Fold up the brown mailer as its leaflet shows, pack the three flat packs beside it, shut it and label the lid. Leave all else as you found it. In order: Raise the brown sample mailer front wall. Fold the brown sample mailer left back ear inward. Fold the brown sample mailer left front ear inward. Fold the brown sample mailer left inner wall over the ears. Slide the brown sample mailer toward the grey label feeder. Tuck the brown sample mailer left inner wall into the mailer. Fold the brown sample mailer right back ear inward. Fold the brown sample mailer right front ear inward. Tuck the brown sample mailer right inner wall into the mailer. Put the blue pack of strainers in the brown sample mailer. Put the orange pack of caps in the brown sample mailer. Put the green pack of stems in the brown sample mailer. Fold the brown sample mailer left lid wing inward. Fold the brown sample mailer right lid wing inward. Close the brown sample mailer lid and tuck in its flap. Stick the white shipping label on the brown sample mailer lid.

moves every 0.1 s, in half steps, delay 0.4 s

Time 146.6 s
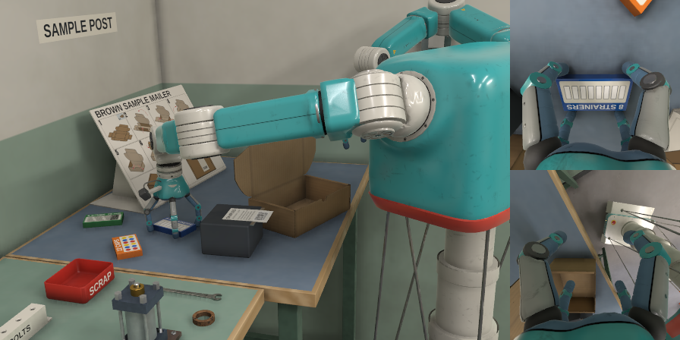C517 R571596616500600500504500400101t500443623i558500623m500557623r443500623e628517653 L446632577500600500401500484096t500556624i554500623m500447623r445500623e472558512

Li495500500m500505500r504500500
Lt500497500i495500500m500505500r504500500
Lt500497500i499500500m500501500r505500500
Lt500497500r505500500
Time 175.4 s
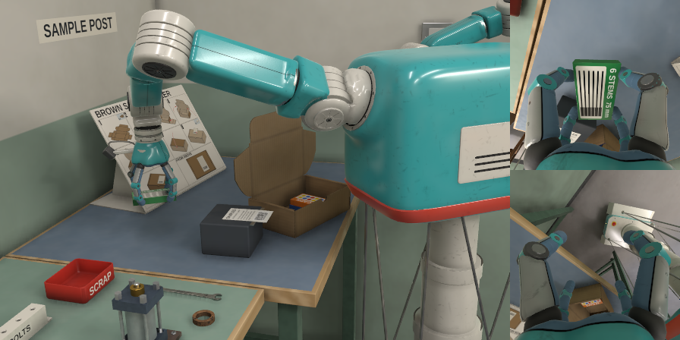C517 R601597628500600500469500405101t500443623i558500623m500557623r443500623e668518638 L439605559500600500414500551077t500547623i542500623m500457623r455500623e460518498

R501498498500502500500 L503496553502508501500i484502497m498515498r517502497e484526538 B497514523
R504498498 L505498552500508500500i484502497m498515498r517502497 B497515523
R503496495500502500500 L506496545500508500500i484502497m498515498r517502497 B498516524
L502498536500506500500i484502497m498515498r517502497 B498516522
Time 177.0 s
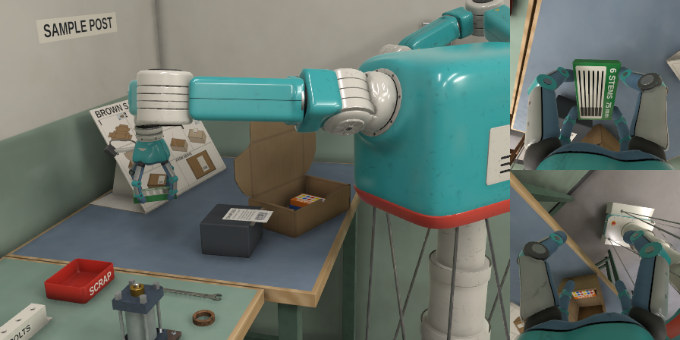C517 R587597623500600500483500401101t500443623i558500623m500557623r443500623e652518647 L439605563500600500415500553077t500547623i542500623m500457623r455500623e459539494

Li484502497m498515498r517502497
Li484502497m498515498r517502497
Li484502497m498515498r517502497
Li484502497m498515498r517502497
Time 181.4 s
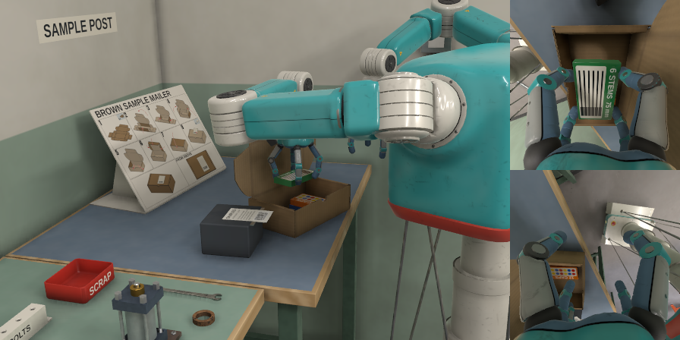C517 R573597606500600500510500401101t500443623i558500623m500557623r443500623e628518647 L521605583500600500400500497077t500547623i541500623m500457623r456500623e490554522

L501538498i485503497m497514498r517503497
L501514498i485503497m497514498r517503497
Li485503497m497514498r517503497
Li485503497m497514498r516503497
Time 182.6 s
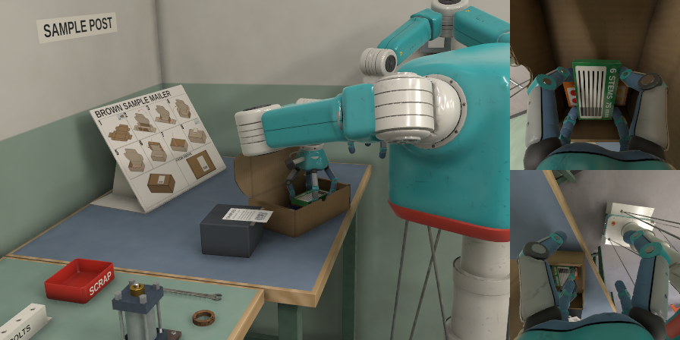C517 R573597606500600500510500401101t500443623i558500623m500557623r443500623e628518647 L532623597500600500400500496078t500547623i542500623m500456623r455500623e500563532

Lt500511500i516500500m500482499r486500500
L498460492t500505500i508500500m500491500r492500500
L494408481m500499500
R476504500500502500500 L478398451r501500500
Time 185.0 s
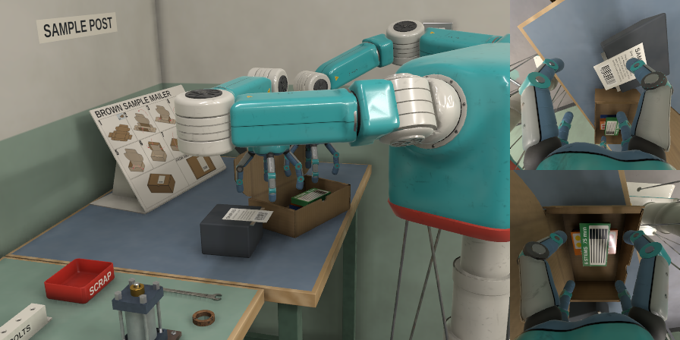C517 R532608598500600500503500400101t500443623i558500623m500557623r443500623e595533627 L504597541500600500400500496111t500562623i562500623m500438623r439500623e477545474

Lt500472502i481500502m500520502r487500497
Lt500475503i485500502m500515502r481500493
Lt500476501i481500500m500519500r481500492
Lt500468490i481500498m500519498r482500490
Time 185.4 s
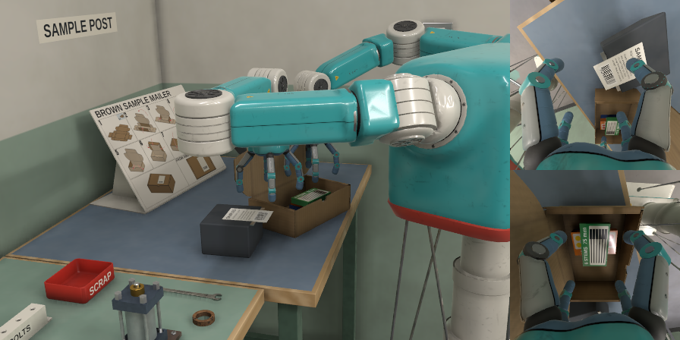C517 R532608598500600500503500400101t500443623i558500623m500557623r443500623e595533627 L504597541500600500400500497111t500562623i562500623m500438623r439500623e477545474

Lt500466483i481500497m500519497r486500492
Lt500469481i482500496m500518496r489500494
Lt500477484i482500495m500518495r493500496
Lt500483487i483500493m500517493r494500496
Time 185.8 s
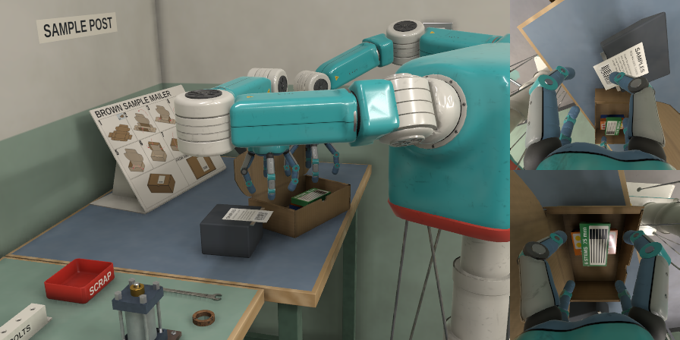C517 R532608598500600500503500400101t500443623i558500623m500557623r443500623e595533627 L504597541500600500400500497062t500533626i542500625m500458625r420500618e477545474

Lt500485489i484500492m500516492r494500495
Lt500486488i484500491m500515491r495500496
Lt500487488i485500490m500514490
Lt500492489i486500489m500514489
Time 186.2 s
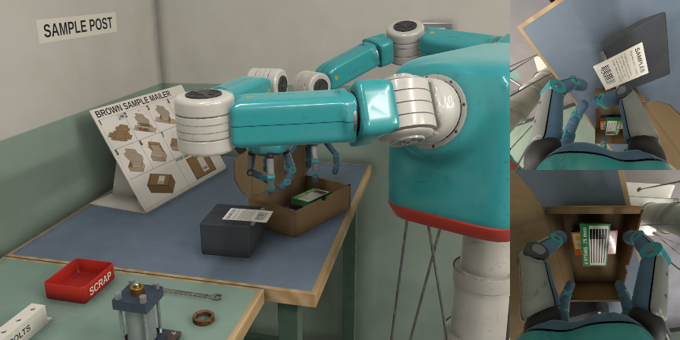C517 R532608598500600500503500400101t500443623i558500623m500557623r443500623e595533627 L504597541500600500400500497003t500496605i521500620m500479620r407500610e477545474

R501504498 L492498497500506500500t500496491i487500489m500513489
R500534500 L458506501497526501500i487500488m500513489
R502562501 L424512501494548501500t500499496m500513489
R501570503 L410516501494558501500i488500488m500513489
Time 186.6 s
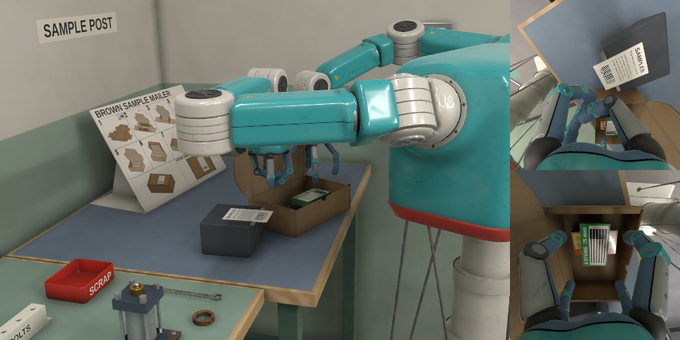C517 R532608598500600500503500400101t500443623i558500623m500557623r443500623e595533627 L504597541500600500400500497000t500480593i505500612m500492613r403500607e477545474

R501564503 L410514501496560499500m500513489
R503554499497500498500 L410514501496562499500i488500488
R502542501495500494500 L410514504496562502500m500513489
R500536500491500492500 L409514516496560502500
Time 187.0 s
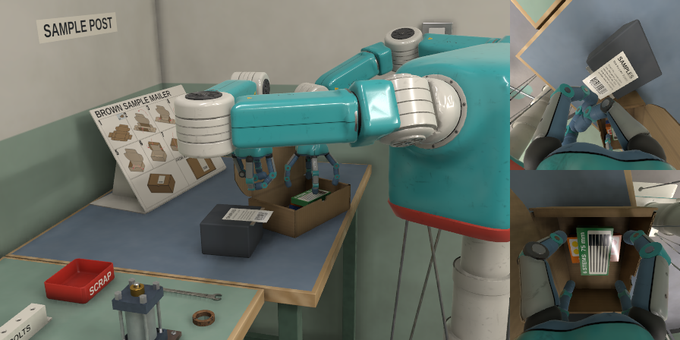C517 R532617598500600500503500400101t500443623i558500623m500557623r443500623e594537627 L492599542500600497402500521000t500477585i504500610m500493611r403500607e478545472

R500528500490500490500 L413512532497558501500i488500488
R500516500493500493500 L424510565498548499500m500513489
L447506588500534500500
L494502590500522500500
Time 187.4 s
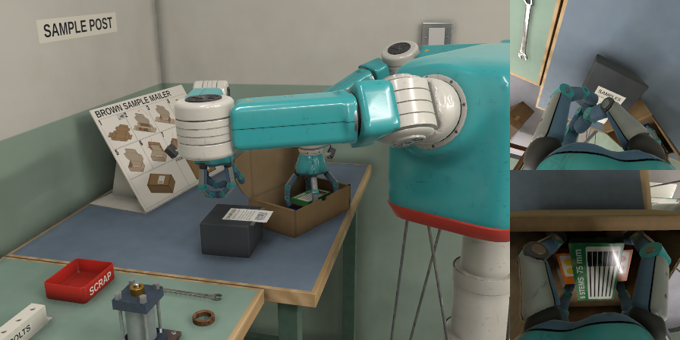C517 R532629598503600497504497400101t500443623i558500623m500557623r443500623e593546625 L472603543498600495421502562000t500477584i503500610m500493610r403500607e478547473

L536500568502512501500
Rr499500500 L550498512501498503500i488500488
L549498463499486502500
L554500450498480499500
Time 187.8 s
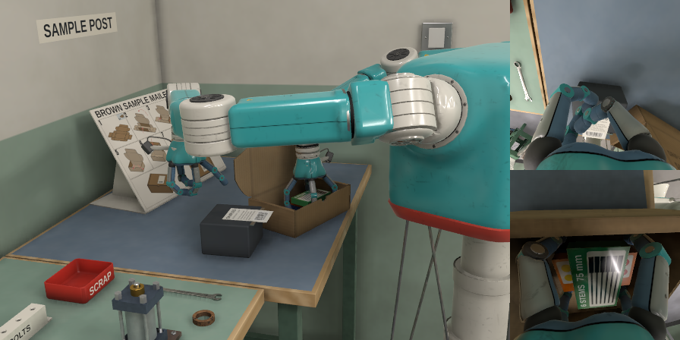C517 R532631598507600494503494400102t500442623i558500623m500557623r443500623e592550624 L459605555497600494443503582000t500477584i503500610m500493610r403500607e478549488

Rt500500501 L563502458498476499500r498500499
L572500472500472500500r497500498
Rt500501501r498500501 L576496489503470502500r496500497
L572490508505468503500r497500497
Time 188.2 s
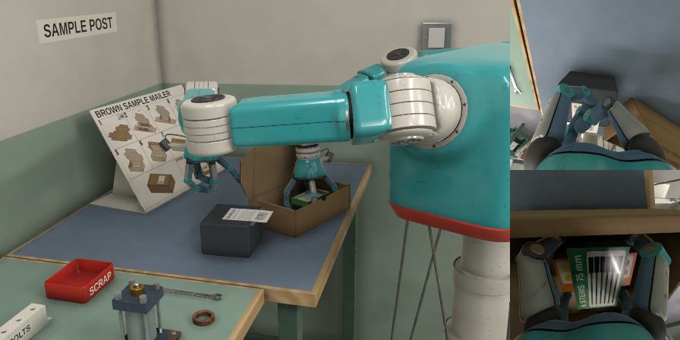C517 R532631598507600494503494400102t500442623i558500623m500557623r443500623e592549624 L467605559496600494443503582000t500477584i503500610m500493610r403500607e478550491

L562486526506466502500r499500499
L548486540506466499500r500500499
Rr498500500 L536488546504466498500r500500499
L519492547502470497500r499500499
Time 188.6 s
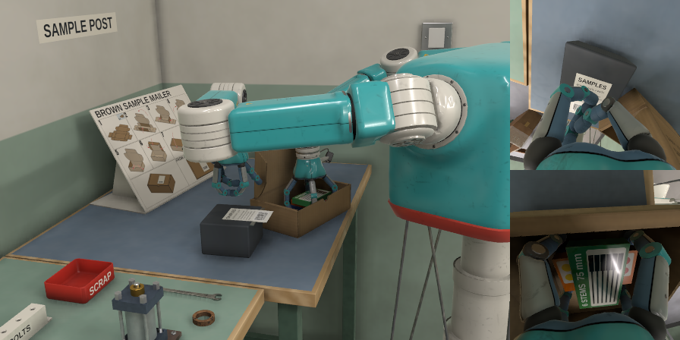C517 R532631598507600495503494400102t500442623i558500623m500557623r443500623e592549624 L484605553497600494424501565000t500477585i503500609m500493610r404500609e478551484

Rr497500500 L505498542502474497500r496500496
L493500532r491500493
Rr498500500 L487500523500494500500
L489500512500498500500
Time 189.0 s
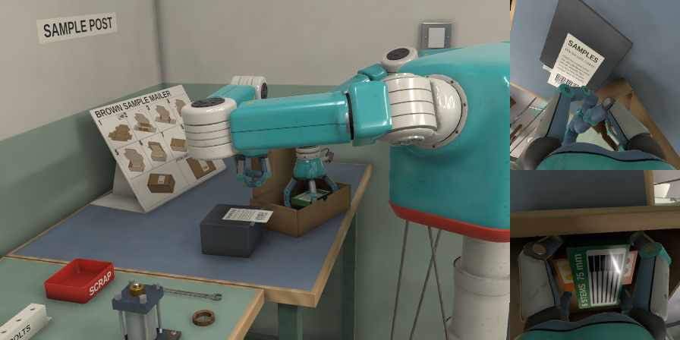C517 R532631598506600494503494400102t500442623i558500623m500557623r443500623e592549624 L494603561498600497410500544000t500477585i503500609m500493610r410500612e478552491

L497498501r493500493
L507496483500508500500r495500495
L509496465499516502500r497500497
Rr501500500 L495500451498526503500r501500500
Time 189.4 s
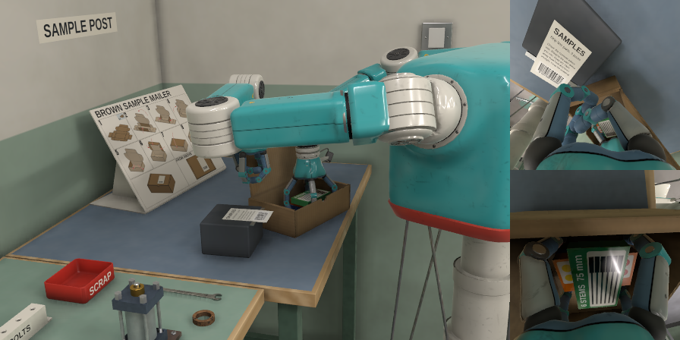C517 R532631598506600495503494400101t500443623i558500623m500557623r441500623e592549624 L493603567499600497406500535000t500477584i503500609m500493610r404500608e480553497

L483502440498530503500r503500502e491486443
L491496428498516499500r504500504
Rt500499500 L507488422498498496500r499500500
Rr502500500 L512484419498490496500r498500499
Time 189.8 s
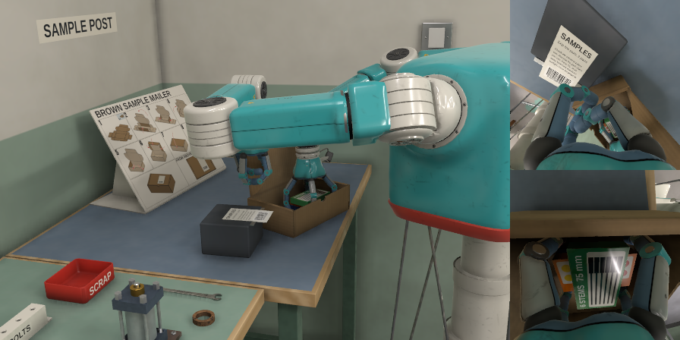C517 R532631598506600495503495400101t500443623i558500623m500557623r441500623e592549624 L494603562498600497410500543000t500477585i503500609m500493610r400500604e479552494

L512486426498488496500r499500499
L508492457499492497500
L502496487r499500499
Rr503500501 Lr496500496
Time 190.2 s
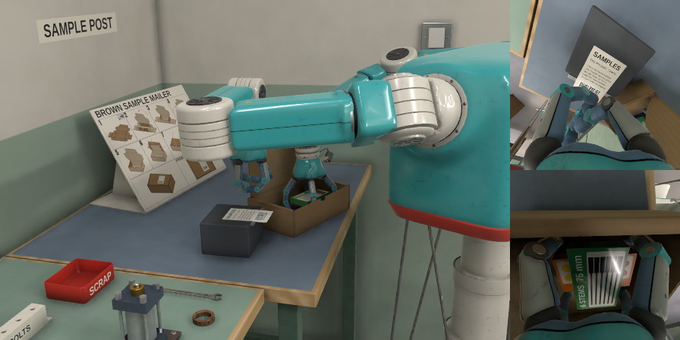C517 R532631598507600495503495400101t500443623i558500623m500557623r441500623e591549623 L493602546498600496414501551000t500477584i503500609m500493610r403500607e477549480

L499498502
Lr498500498
hold
hold
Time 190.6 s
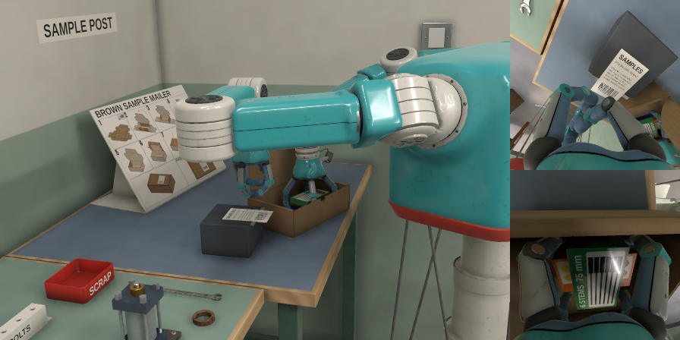C517 R532631598507600495503495400102t500442623i558500623m500557623r441500623e591549623 L494601538500600496412502547000t500477585i503500609m500493610r404500609e478547470

Rr504500501 L499498502
hold
hold
R503502499498498499500 L501498496t500501503i491500492m500510493r504500504
R502466497504500505500r505500501 L493494471500496500500t500523527i526500513m500479512r562500519
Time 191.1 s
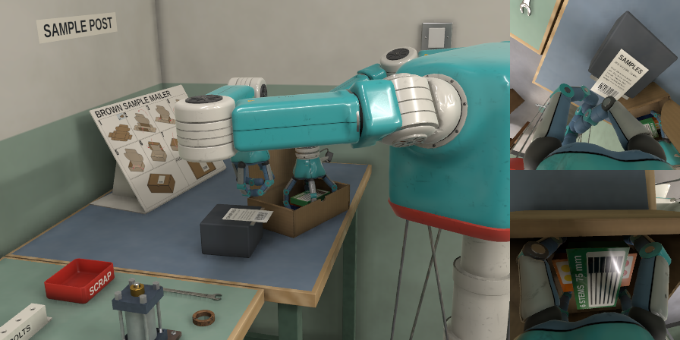C517 R532631598506600495503494400102t500442623i558500623m500557623r441500623e592549623 L494601539500600495412502547000t500477585i503500609m500493610r401500606e478547470

R502422494511502512500 L488488443500492500500t500547537m500478512r566500519
R501394488509502511500r500500499 L488484426500490500500i526500512m500477512
R510396490r498500499 L488486429498490499500t500534516i514500505m500487505r529500498
R542418509 L492492458t500517505r512500497
R578442534r498500500
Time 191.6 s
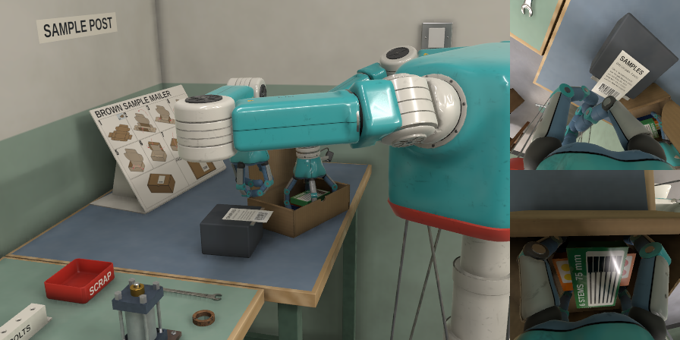C517 R532629598505600496503496400102t500442623i558500623m500557623r443500624e592547624 L493601537500600495411503546000t500480591i505500611m500492612r410500614e478546468

R601456547 L503496499500500500500
R604462550500496500500 Li499500500m500501500
R594468562501484498500
R578478578501468496500e590480545 L504500505500498500500
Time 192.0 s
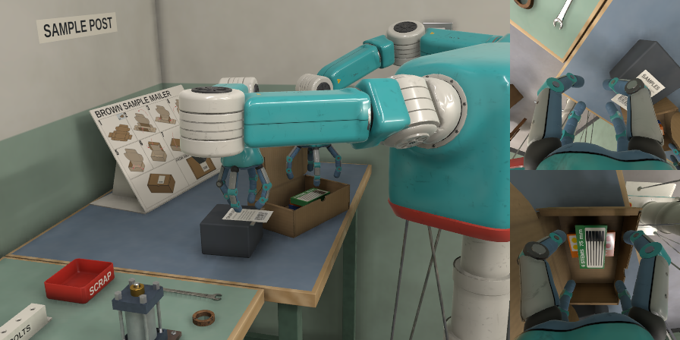C517 R533610597500600501502501400102t500442623i558500623m500557623r444500623e597532629 L490598524501600495408503540040t500524622i529500623m500470623r467500625e482540454

R562490591500454493500 L522508542502490501500
R547498598502444494500 L542514580503482502500
R539502602502440494500 L550516597503478502500e480540607
R538502601502438494500 L553516599505478503500e488534610
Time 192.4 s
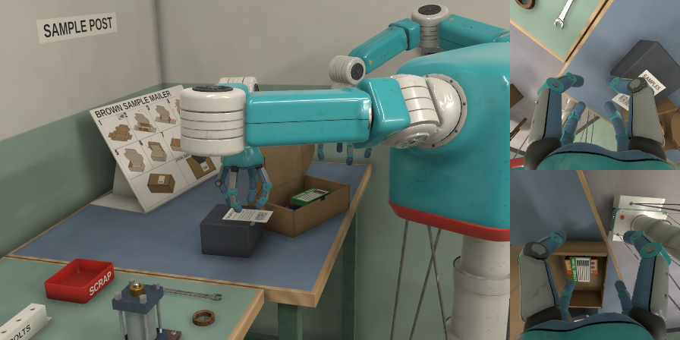C517 R556600610500600500507501400102t500442623i558500623m500557623r442500623e617524643 L490598523501600495408503540046t500529624i530500623m500470623r470500623e482540454

R538500596502440494500 L554516595505478503500
R538500589502444494500 L554518595503478502500
R524498557502464497500 L553514597506476502500
L553516597506476502500
